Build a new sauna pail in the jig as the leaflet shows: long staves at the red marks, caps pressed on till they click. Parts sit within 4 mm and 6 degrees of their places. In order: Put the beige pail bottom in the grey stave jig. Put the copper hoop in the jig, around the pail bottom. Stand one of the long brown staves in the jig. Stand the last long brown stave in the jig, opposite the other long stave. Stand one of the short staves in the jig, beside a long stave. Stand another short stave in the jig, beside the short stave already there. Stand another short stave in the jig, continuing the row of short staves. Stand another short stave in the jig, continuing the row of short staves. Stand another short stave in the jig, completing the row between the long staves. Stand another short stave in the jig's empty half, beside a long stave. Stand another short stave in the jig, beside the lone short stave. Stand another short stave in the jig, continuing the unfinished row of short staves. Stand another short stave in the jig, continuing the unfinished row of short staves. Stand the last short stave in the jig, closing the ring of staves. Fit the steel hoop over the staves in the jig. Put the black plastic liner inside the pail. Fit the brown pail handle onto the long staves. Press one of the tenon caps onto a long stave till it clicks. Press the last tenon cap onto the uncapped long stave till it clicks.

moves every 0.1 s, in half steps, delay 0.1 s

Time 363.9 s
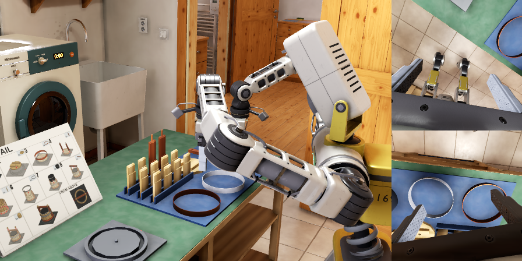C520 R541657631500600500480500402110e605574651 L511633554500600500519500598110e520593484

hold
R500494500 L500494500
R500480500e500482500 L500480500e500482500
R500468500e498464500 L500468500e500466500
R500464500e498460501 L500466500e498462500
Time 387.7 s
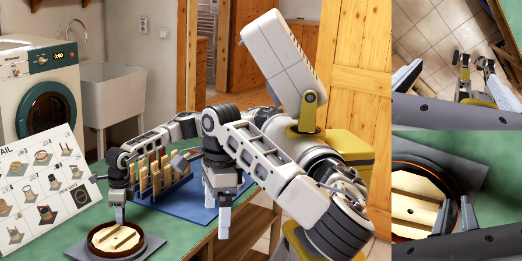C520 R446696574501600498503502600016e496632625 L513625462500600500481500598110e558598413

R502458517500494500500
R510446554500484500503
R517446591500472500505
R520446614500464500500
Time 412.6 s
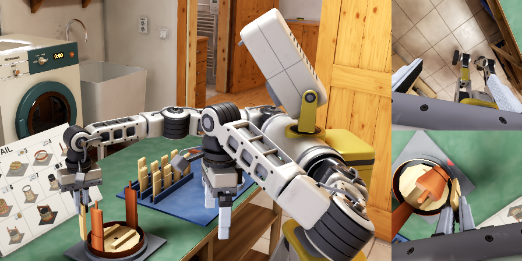C520 R424668541500600500412500452009e487613577 L513625462500600500481500598110e558598413

hold
hold
R512504509500502500500
R524508518
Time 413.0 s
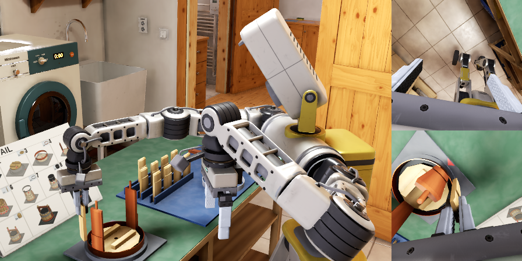C520 R424668541500600500413500452009e487613577 L514625462500600500481500598110e559598413

R524512518
R516516510
R508524502
R502528500
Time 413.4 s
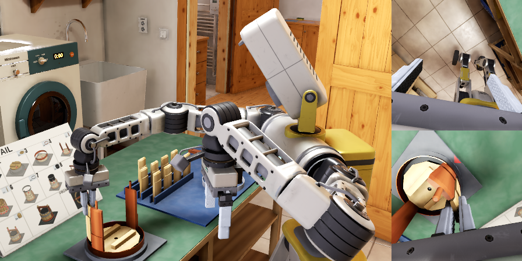C520 R429670544499600500412499452009e486612588 L514625462500600500481500598110e559598413

R498520500
R496512499
R499514498
R500522498
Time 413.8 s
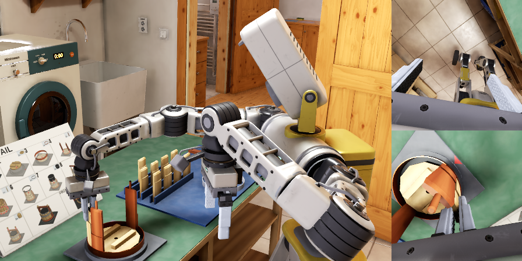C520 R429675544500600500412500452009e486615588 L514625462500600500481500598110e559598413

R500526500
R500526500
R500522500
R500516500
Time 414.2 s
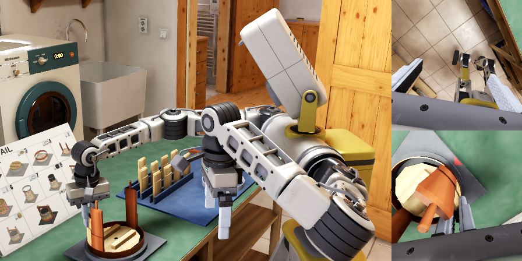C520 R429679544500600500412500452009e486617587 L514625462500600500481500598110e559598413

hold
R500502500
hold
hold
R500500500500500500517
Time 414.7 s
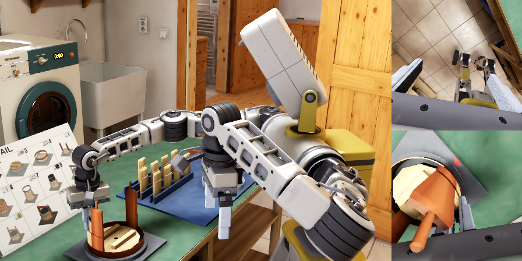C520 R429682544500600500412500452009e486618587 L514625462500600500481500598110e559598413

hold
hold
hold
R500488500
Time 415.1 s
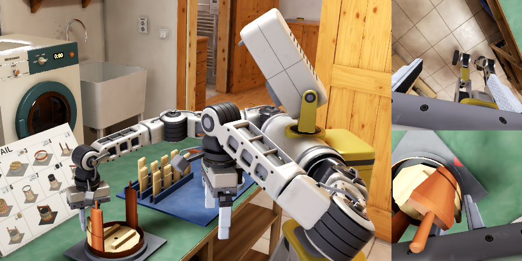C520 R429682544500600500412500452026e486618587 L514625462500600500481500598110e559598413

R500466500
R504450515500506500500
R514446545500514500500e502460560
R524454578500526500503e508460595
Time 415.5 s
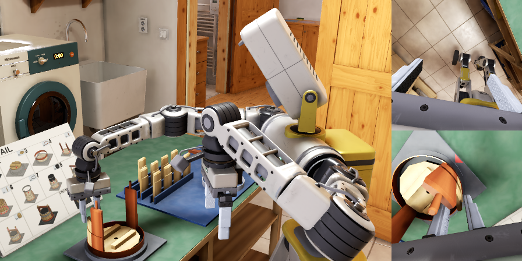C520 R429674546499600500411500455026e486615590 L514625462500600500481500598110e559598413

R534470607500536500500
R542482625499542498500
R543484630499544498500
R543486630500544498500
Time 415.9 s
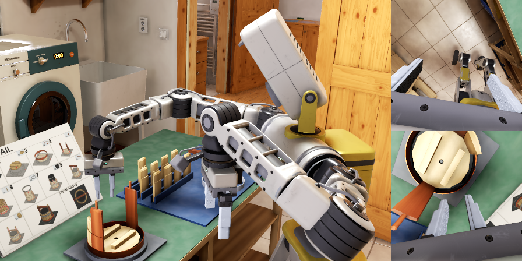C520 R437668570499600500402499481029e490609614 L513625462500600500481500598110e558598413

R543486628500544498500
R543484630500544498503
R543484630500542498500
R541484629500542500500e572502575
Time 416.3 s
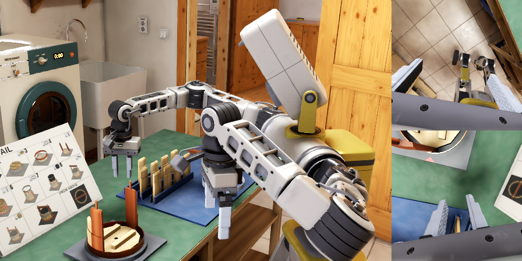C520 R446665598500600500401500513032e503608638 L514625462500600500481500598110e558598413

R541484627500544500500e578504568
R541496621500542498500e571508554
R537518612500536498500
R525536582502526499503
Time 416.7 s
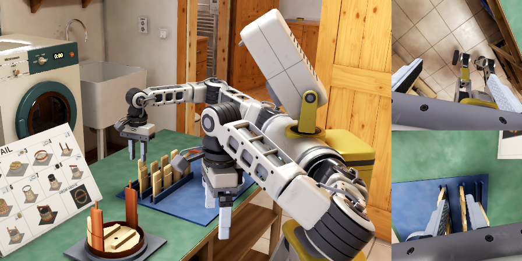C520 R455663624500600499410500543032e519609653 L514625462500600500481500598110e559598413

R514548543502514499500
R505540514500506500500
R500520502
hold
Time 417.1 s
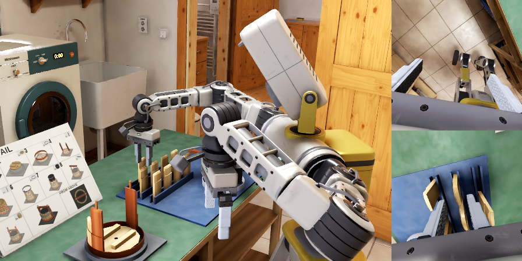C520 R458671633500600500415500552035e526613657 L513625462500600500481500598110e558598413

R500500500
hold
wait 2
R499522498
R499544498
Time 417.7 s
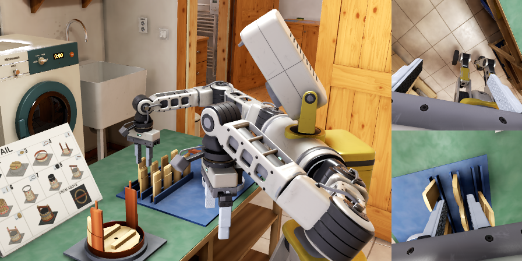C520 R458672633500600500415500552035e526613657 L514625462500600500481500598110e558598413

R500554500502498499500
R500548502
R500528500
R500510500500500502465
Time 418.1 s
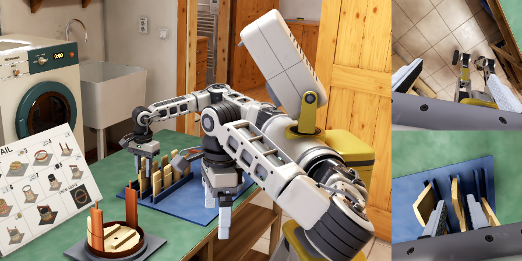C520 R458682633501600501414500551035e525615656 L514625462500600500481500598110e558598413

hold
hold
hold
R500496500
R500478500
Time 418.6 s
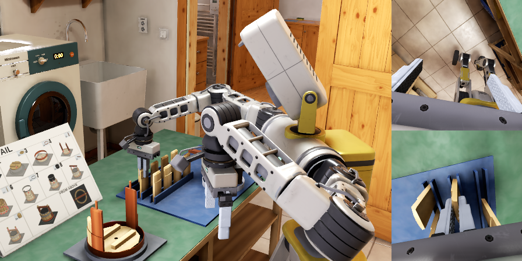C520 R458683633500600500414500551009e525615656 L514625462500600500481500598110e558598413

R500456500
R499436496500504500500
R493428486500514498500
R478448454500542500500
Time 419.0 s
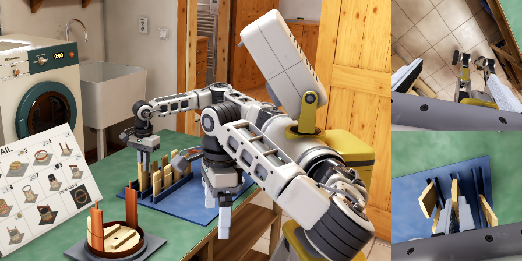C520 R458676633500600500414500552009e526614657 L514625462500600500481500598110e558598413

R464476421500574500500e443476464
R456490403500592500500
R453492398500596500500
R453494396500598500500
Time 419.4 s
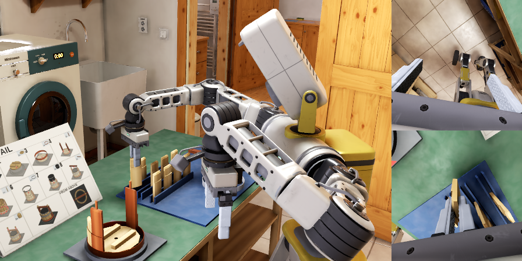C520 R451667618500600501449500586009e515609650 L513625462500600500481500598110e558598413

R453496396500598502500
R453494396500598502500
R453494398500598502500e440486416
R453494398500598502500e444488408
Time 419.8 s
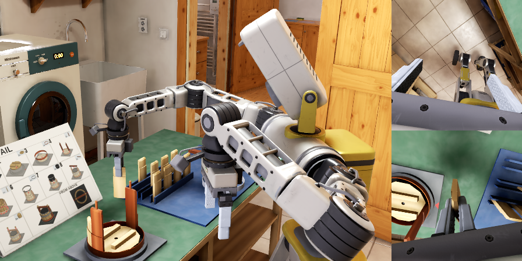C520 R441665595500600500519500598009e501607635 L514625462500600500481500598110e558598413

R453492398500598502500e450492401
R453494396500598500500
R455494398500598502500
R459496406500590502500
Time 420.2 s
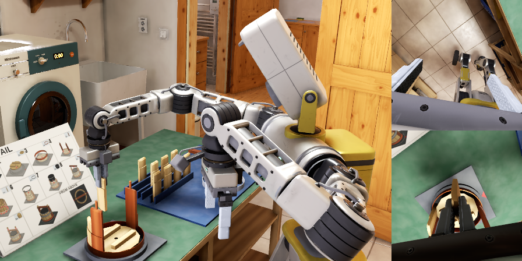C520 R430664573501600500580499560009e490605613 L514625462500600500481500598110e558598413

R461498416500582502500
R470510437500560502500
R482528463500536500500
R491528486500516500500
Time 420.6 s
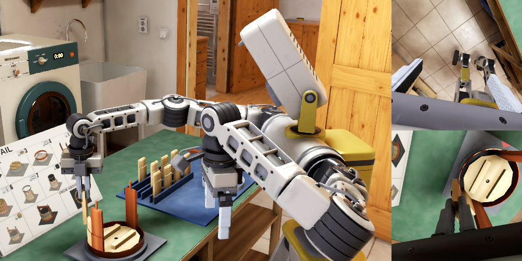C520 R422664555500600500600500506009e486608589 L514625462500600500481500598110e558598413

hold
hold
hold
R516502502500502500500
